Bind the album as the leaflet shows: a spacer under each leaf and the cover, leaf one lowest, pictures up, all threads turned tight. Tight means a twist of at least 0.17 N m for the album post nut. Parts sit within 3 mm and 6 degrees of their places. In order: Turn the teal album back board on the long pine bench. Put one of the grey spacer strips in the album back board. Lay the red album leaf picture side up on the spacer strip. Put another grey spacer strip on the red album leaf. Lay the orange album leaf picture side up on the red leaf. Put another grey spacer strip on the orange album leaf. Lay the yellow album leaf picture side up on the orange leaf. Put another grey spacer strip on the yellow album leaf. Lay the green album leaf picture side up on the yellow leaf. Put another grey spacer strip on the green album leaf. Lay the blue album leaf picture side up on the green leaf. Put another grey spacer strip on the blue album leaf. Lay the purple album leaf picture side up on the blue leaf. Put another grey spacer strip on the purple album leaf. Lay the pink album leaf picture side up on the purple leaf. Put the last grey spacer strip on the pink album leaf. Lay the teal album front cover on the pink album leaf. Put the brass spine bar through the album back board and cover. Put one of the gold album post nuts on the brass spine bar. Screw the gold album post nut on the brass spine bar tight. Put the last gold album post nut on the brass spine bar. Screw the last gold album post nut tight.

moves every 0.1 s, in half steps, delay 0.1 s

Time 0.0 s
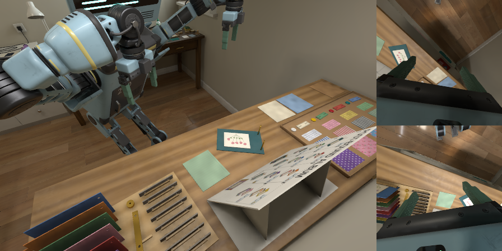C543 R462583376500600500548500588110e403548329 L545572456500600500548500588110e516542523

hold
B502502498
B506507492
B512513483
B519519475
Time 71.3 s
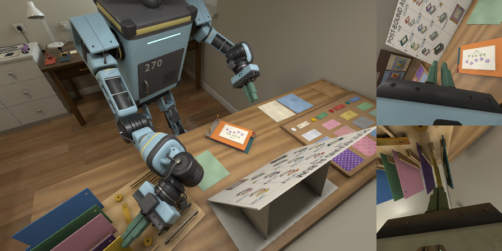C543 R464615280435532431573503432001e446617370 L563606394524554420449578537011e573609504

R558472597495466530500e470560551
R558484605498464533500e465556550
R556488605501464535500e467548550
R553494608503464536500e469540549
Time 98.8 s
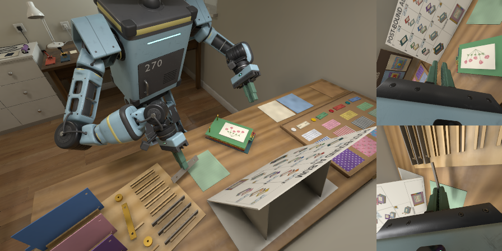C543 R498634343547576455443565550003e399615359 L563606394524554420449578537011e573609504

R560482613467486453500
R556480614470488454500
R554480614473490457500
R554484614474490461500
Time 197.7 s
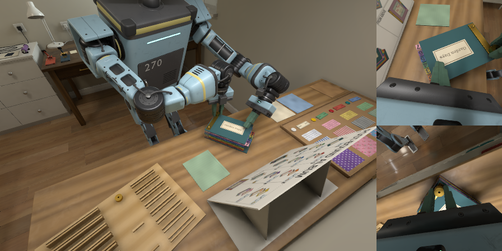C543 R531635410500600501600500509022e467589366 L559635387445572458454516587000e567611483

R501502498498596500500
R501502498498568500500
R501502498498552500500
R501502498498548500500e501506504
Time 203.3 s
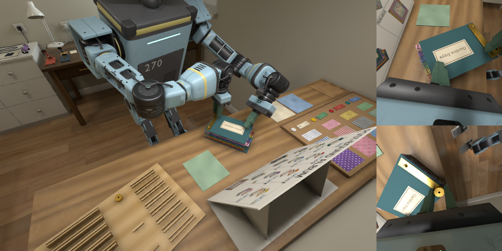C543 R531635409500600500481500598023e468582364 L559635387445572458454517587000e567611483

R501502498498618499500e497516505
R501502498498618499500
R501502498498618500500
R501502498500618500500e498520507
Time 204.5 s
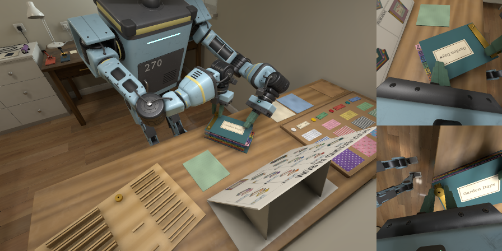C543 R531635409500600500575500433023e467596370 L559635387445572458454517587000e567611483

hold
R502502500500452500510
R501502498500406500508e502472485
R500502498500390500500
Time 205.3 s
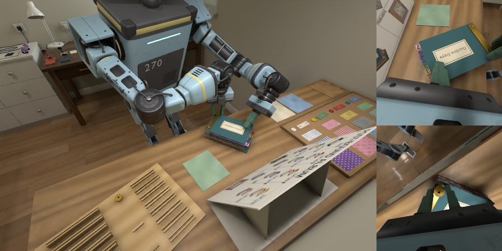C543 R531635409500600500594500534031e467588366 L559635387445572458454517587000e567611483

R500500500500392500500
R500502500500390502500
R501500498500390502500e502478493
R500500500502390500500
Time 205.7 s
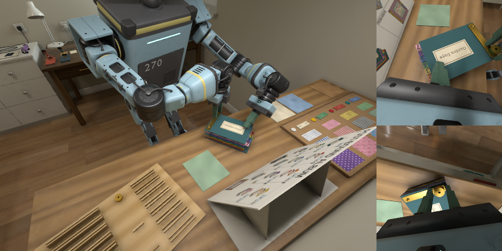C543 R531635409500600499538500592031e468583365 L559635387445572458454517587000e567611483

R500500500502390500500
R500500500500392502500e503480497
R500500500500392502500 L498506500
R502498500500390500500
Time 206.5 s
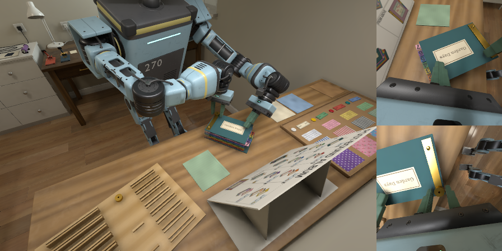C543 R531635409500600499404500528031e469576363 L559635387445572458454517587000e567611483

R501500498500392502500
R502500500502390500500e500484498
R500500500502390500500
R500500498500390500500 L498506500
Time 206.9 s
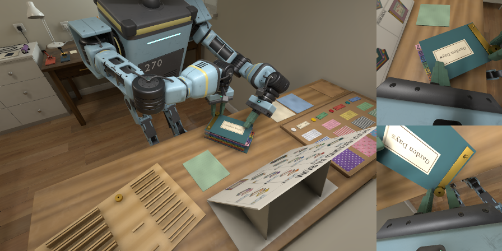C543 R531635409500600500415500448031e469573363 L559635387445572458454516587000e567611483

R500502500500390500500
R500500500500390500500e502488500 L498508500
R500500500500390502500
R500498500500392502500
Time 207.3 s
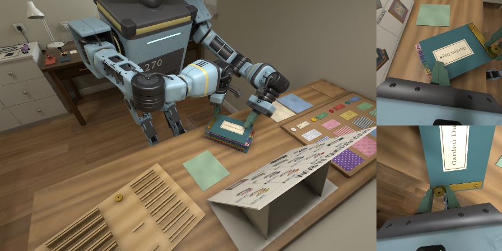C543 R531635409500600499482500402031e469572363 L559635387445572458454517587000e567611483

R502500500500400500500
R501500498502436500500e500492498
R500500498502484500469
R500500500500544500500
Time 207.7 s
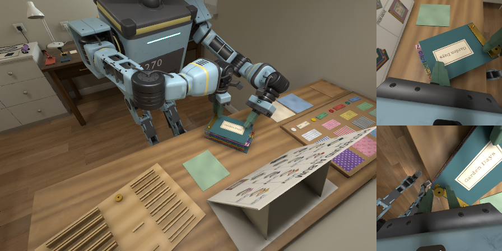C543 R531635409500600500539500408031e469570363 L559635387445572458454517587000e567611483

R500502502500590500500
R501502498498610500500
R501502498498614500500e500504500
R501502498500612498500
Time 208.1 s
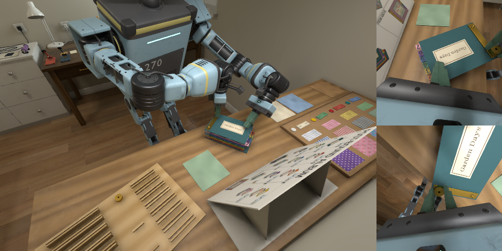C543 R531635410500600500474500403022e469572363 L559635387445572458454517587000e567611483

R501502498498612499500
R501502498498614500500
R501502498498616500500e500508502
R501502498498618500500
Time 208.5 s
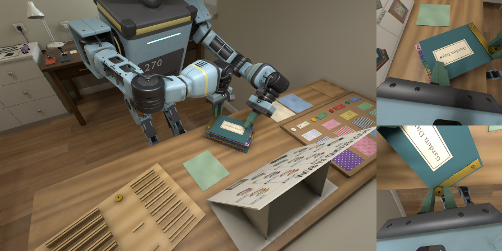C543 R531635410500600500410500457022e469575363 L559635387445572458454517587000e567611483

R501502498498618500500
R501502498498618500500
R501502498498618500500
R501502498498618500500e499510502
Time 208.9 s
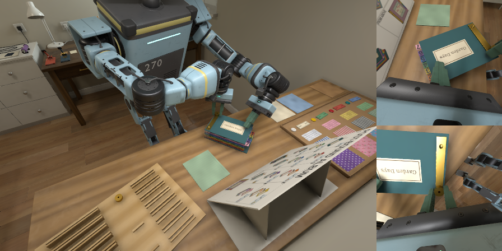C543 R531635410500600500410500544022e468578363 L559635387445572458454517587000e567611483

R501502498498618500500
R501502498498618500500
R501502498498616499500
R501502498498616499500e499514502
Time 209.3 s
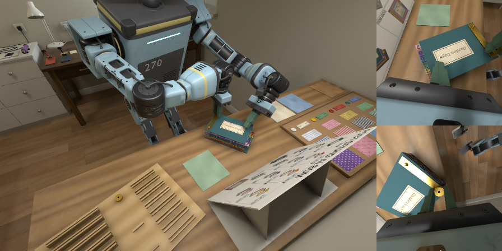C543 R531635409500600500478500598022e468581364 L559635387445572458454517587000e567611483

R501502498498618499500
R501502498498618499500
R502502500498618499500
R502502500498618500500e498518507
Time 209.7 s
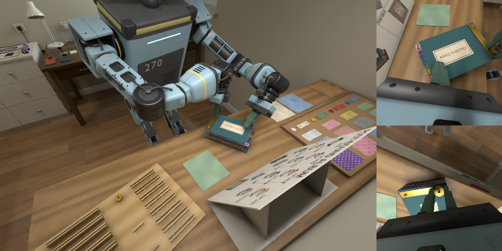C543 R531635409500600500562500578022e467586365 L559635387445572458454517587000e567611483

R502502500500618500500
R502502500498618499500
R502502500498618499500
R502502500500616498500e496524509
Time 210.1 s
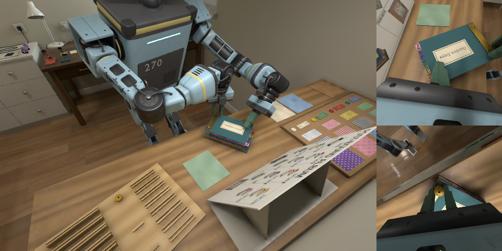C543 R531635409500600500600500500022e467591367 L559635387445572458454517587000e567611483

R502502500500616498500
R502502500500582498500
R502502500500534498500
hold
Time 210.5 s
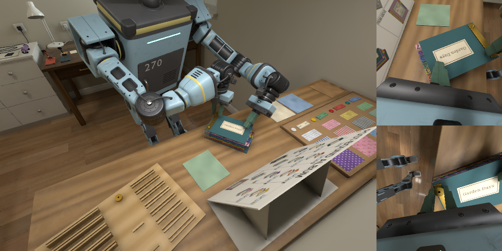C543 R531635409500600500577500436022e467595369 L559635387445572458454517587000e567611483

hold
R502502500500450500510
R502502500500400500509e503474487
R502502500500382500500
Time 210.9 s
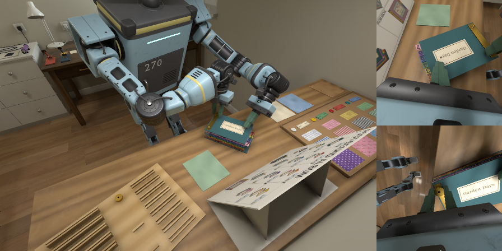C543 R531635409500600500590500456032e467592368 L559635387445572458454517587000e567611483

R500500500502382500500
R500500500502382500500e501472487 L500506502
R500500498500382500500
R500500500500384502500
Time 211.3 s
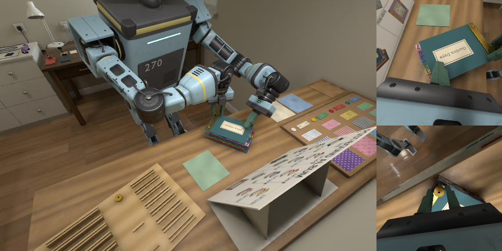C543 R531635409500600500590500544031e467586365 L559635387445572458454516587000e567611483

R500500500500382502500 L499508502
R502498500500382500500e502476493
R500500500500384500500
R500500500500384502500
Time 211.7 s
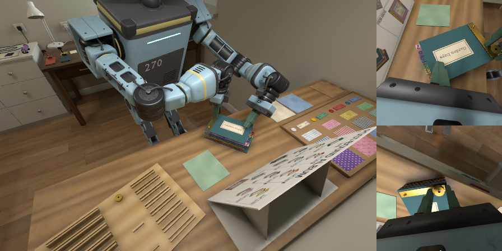C543 R531635409501600499522501598031e468582364 L559635387445572458454517587000e567611483

R500500500500382502500e503480495
R500500500502382501500
R500500500500382502500
R502498500500382500500
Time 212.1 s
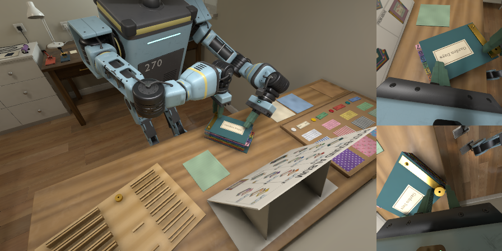C543 R531635409500600500438500578031e469578364 L559635387445572457454517587000e567611483

R502500500502382500500e501480498
R500502500500384502500
R500500500500384500500
R500500500502384500500
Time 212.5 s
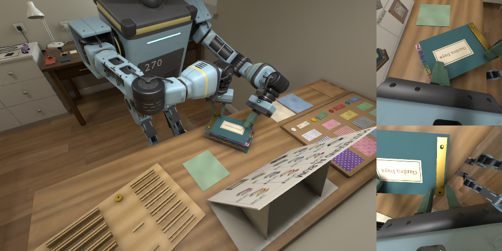C543 R531635409500600499400500500031e469575363 L559635387445572458454517587000e567611483

R500498498500386500500e501486498
R500500500500388500500
R500500502500388502500
R500500500500388502500e502488500
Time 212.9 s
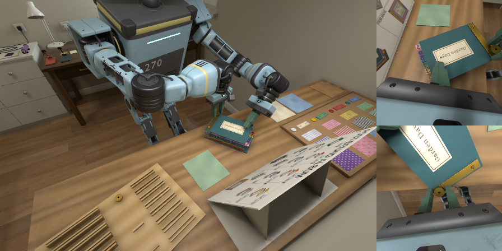C543 R531635409500600500435500424031e469573363 L559635387445572457454517587000e567611483

R500500500500388500500
R500500498502388500500
R501500498502390500500
R502500500500418500500e502490501
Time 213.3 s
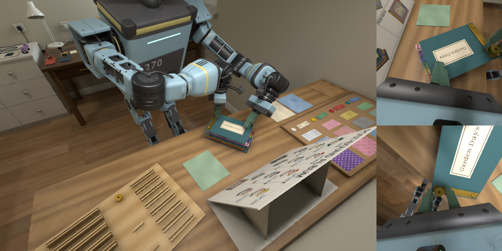C543 R531635409500600500515500401031e469571363 L559635387445572457454517587000e567611483

R500500500500464500469
R500500500500522500500
R500500500500576500500
R501500498500604500500
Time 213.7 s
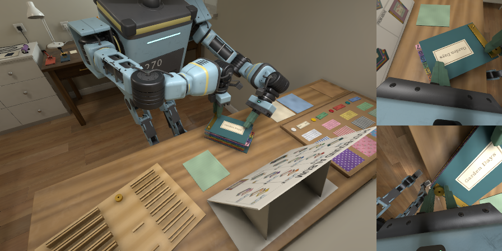C543 R531635409500600500525500403024e469571363 L559635387445572457454517587000e567611483

R501500498498612500500e500504500
R501500498498612500500
R501500498498612500500
R501500498498612499500
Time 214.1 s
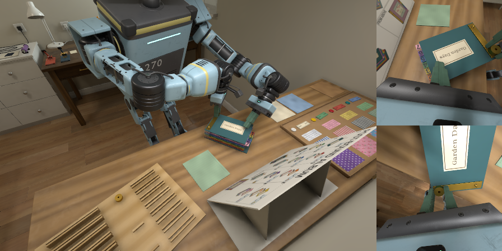C543 R531635409500600500444500417023e469573363 L559635387445572457454517587000e567611483

R501500498498616499500e498506500
R501502498498618500500
R501502498500618500500
R501502498498618499500
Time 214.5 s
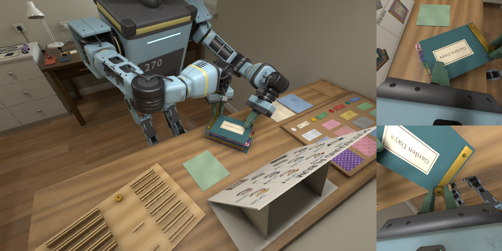C543 R531635409500600500400500491023e469576363 L559635387445572457454517587000e567611483

R502502500498616499500e500508500
R502502500500616500500
R502502500500618500500
R502502500500618498500
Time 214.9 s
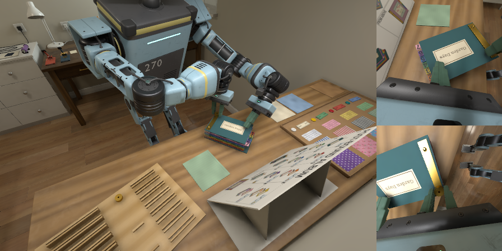C543 R531635409500600500430500572023e469579364 L559635387445572457454517587000e567611483

R502502500500618498500e497514503
R501502498500618500500
R501502498498618500500
R502502500498616500500
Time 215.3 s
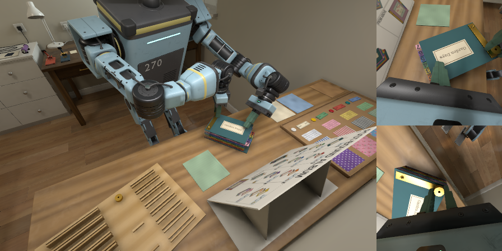C543 R531635409500600500513500599023e468582364 L559635387445572457454517587000e567611483

R502502500498618499500e499518504
R502502500498618499500
R502502500500616498500
R502502500500618498500e496522507
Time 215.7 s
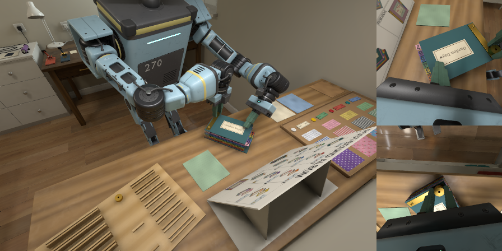C543 R531635409500600500586500552023e467587366 L559635387445572457454517587000e567611483

R500502500500618500500
R500502500500616500500
R502502501500616498500e499524511
R502502501500600498500
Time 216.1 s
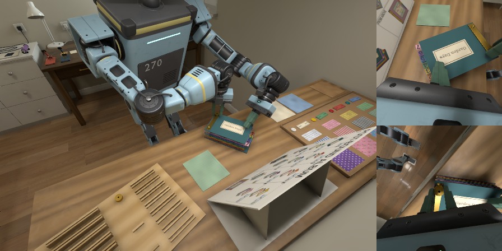C543 R531635409500600500594500466022e467592368 L559635387445572457454517587000e567611483

R502502501500554498500
hold
hold
R502502500500450500510
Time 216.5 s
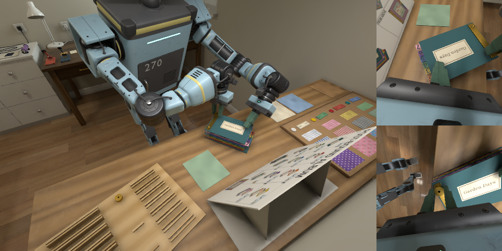C543 R531635409500600500576500435022e466594368 L559635387445572458454517587000e567611483

R502502500500400500509
R502500501500382500500e503470487
R502498501500382500500
R500500500500382502500
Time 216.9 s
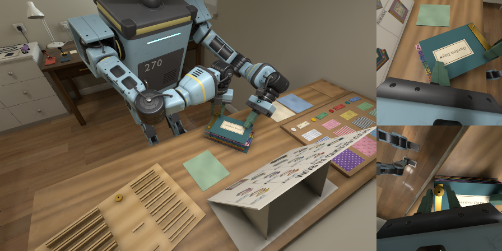C543 R531635409500600499600500501032e467588366 L559635387445572458454517587000e567611483

R500500500502382501500e501476489
R500500498502382500500
R500500498500382500500
R500500500500384502500e503478495 L500506500
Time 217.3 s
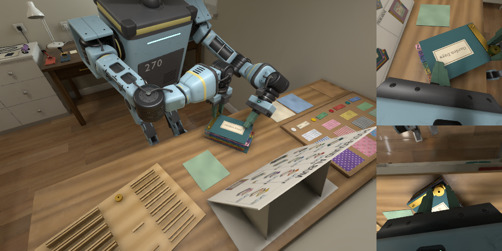C543 R531635409501600500561500579031e468584364 L559635387445572458454517587000e567611483

R500500500500384502500
R502500500500382500500
R500500500500382500500e503480497 L500508500
R500498500500382502500
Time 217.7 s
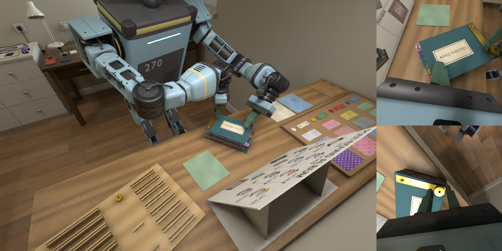C543 R531635409500600499477501597031e468579364 L559635387445572458454516587000e567611483

R500500500500382502500
R502502500502382501500
R502500500502384501500e501482498
R500500498500384500500
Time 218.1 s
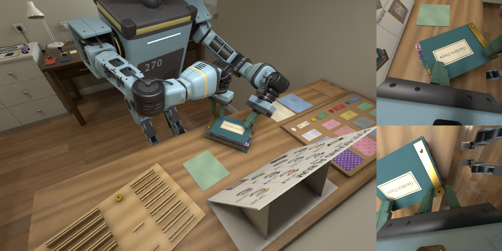C543 R531635409500600500409500542031e469576363 L559635387445572458454516587000e567611483

R500500500500382500500
R500502500500384502500
R502500500500388500500e501486498
R501500498502388500500
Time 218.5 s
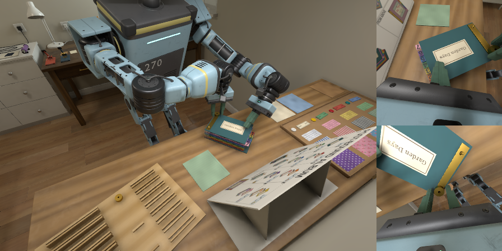C543 R531635409500600500410500457031e469574363 L559635387445572458454516587000e567611483

R500500498502388500500
R500500500500388500500e502488500 L500506500
R500500500500388500500
R502498500500388502500
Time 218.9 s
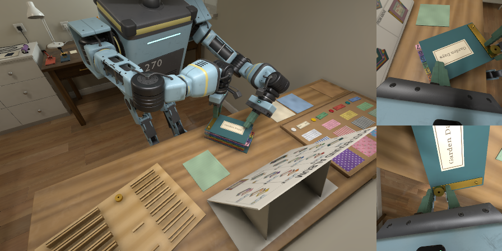C543 R531635409500600500473500404031e469571363 L559635387445572458454516588000e567611483

R500500500500388502500e502490501
R500500500500418500500
R500500500500464500469
R502500500500522500500 L500508500
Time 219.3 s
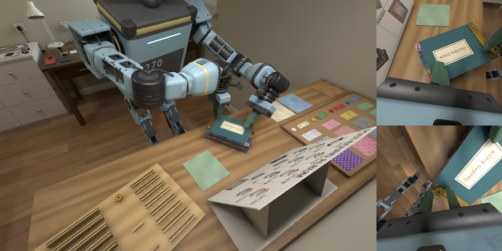C543 R531635409500600499540499409031e470570363 L559635387445572458454516588000e567611483

R502500500500576500500
R501500498500604498500e498506499
R501502498500612498500
R501502498500612500500
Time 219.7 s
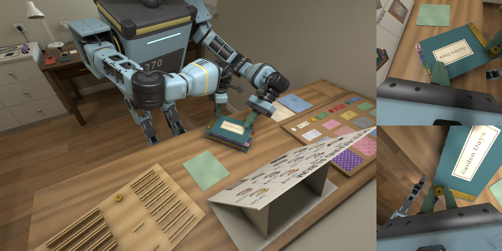C543 R531635409500600500484500401024e469572363 L559635387445572458454516587000e567611483

R501502498500612500500e500506500
R501502498500614500500
R501502498498616500500
R501502498498616499500
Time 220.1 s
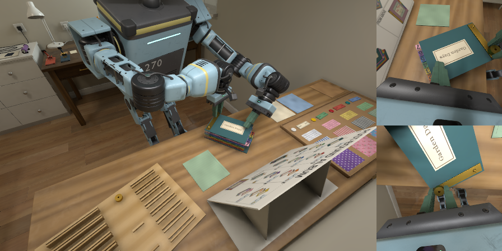C543 R531635410500600500415500448024e469574363 L559635387445572458454516587000e567611483

R501502498498616499500
R501502498500618500500e499508502
R501502498500618500500
R501502498500618500500
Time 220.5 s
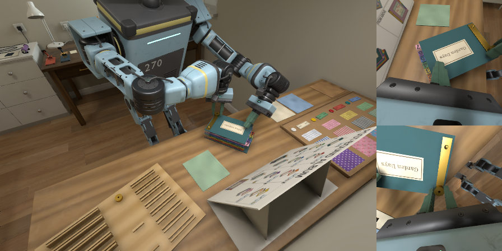C543 R531635409500600500406500534024e469576363 L559635387445572458454516587000e567611483

R501502498498618500500
R501502498498618500500
R501502498500616498500e498512500
R501502498500618498500
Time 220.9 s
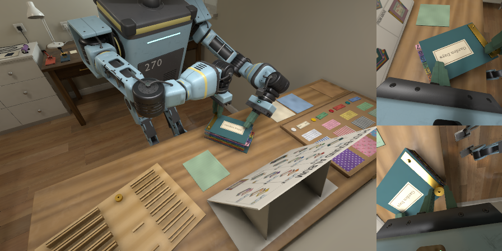C543 R531635409500600500468500595024e468580364 L559635387445572458454516587000e567611483

R501502498498618499500
R502502500498618500500
R502502500498618500500e499516504
R502502500500618498500
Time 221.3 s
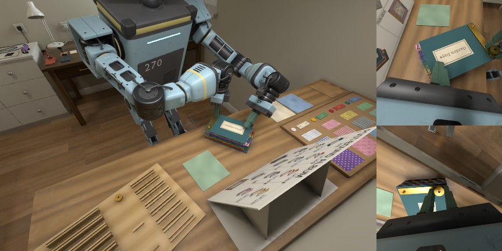C543 R531635409500600500554500584024e468584365 L559635387445572458454516587000e567611483

R502502500500618498500
R502502500500618500500
R502502500500616500500e498520507
R502502500498616499500
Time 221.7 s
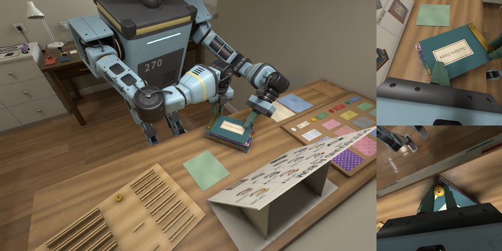C543 R531635409500600500599500510024e467589366 L559635387445572458454516587000e567611483

R502502500498618499500
R502502500500600498500
R502502500500554498500
hold
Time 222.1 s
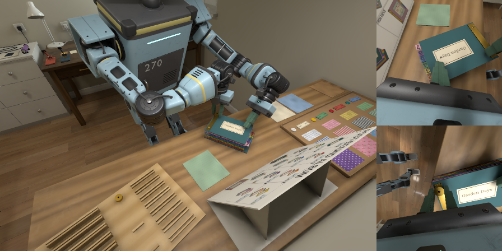C543 R531635409500600500578500438024e467594368 L559635387445572458454516587000e567611483

hold
R502502500500450500510e502482491
R502502500500400500507
R502502500502382500500 L498508500
